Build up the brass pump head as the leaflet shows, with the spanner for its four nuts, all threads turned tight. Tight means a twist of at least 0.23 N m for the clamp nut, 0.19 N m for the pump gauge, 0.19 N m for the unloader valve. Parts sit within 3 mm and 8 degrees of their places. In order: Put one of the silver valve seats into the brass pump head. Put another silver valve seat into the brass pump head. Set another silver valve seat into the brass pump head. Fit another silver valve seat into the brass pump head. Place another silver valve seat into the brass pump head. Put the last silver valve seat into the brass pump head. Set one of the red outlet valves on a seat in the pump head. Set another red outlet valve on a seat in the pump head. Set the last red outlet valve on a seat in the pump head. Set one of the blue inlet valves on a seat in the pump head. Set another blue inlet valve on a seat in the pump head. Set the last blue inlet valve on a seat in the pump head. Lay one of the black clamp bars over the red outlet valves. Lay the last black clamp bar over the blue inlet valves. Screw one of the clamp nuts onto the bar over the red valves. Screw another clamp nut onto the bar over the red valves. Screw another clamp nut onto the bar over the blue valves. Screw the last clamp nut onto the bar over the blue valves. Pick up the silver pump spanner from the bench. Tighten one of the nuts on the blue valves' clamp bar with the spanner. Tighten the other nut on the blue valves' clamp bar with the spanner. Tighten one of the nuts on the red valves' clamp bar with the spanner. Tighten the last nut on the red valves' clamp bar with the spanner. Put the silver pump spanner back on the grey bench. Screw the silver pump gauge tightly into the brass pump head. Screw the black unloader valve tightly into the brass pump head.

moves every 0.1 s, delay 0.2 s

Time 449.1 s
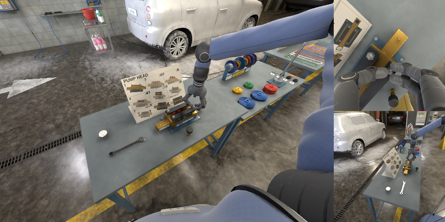C547 R544649401500600500592500460003t500485658i515511661m485511661e633518359 E485546

R499499499500531500500t500505498m500499498
R499499499500542500500i500498498m500497498e504509500
R500499499500548500500t500504498i500497498m500496498
R500499499500550500500t500505498i500496498e503508500
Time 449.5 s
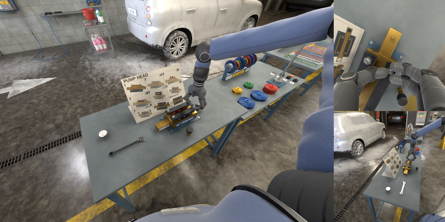C547 R544649401500600500576500435003t500485658i515511660m485511660e634520359 E485546

R500499499500550500500m500495498
R500499498500550500500t500506498i500495498
R500499498500550500500t500506497m500494497e502508500
R500499498500550500500
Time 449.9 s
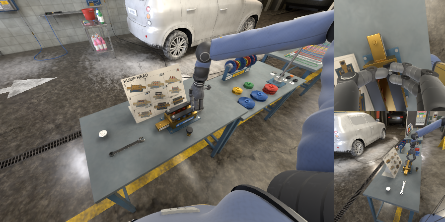C547 R545649401500600500514500401003t500485658i515511660m485511660e636522359 E485546

R500499498500550500500
R500499498500550500500e501504500
R499499498500549500500e500499500
R499499498500548500500
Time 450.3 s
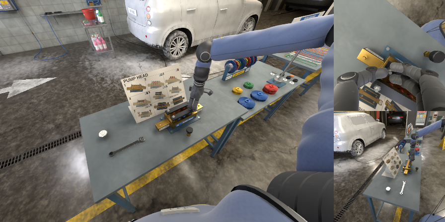C547 R545649401500600500446500416003t500485658i515510660m485511660e637525358 E485546

R499499498500549500500e502507500
R499499498500550500500
R499499498500550500500e502507500
R499499498500550500500
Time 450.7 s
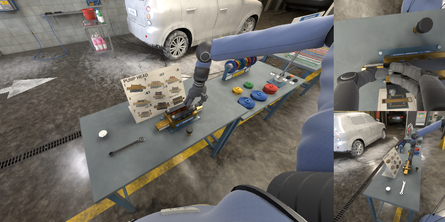C547 R545649401500600500404500471003t500485658i515510660m485511660e637526359 E485546

R499499498500550500500e502507500
R499499498500550500500
R498499498500546500500e502507500
R499499499500539500500
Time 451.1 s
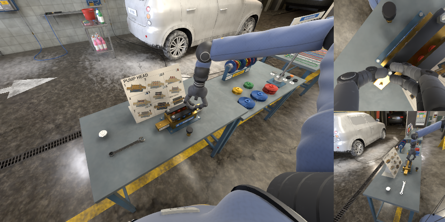C547 R545649400500600500409500542003t500485658i515510660m485511660e638528359 E485546

R498499499500533501500
R499499499500531501500e502506499
R499499499500530500500
R499499499500529500500
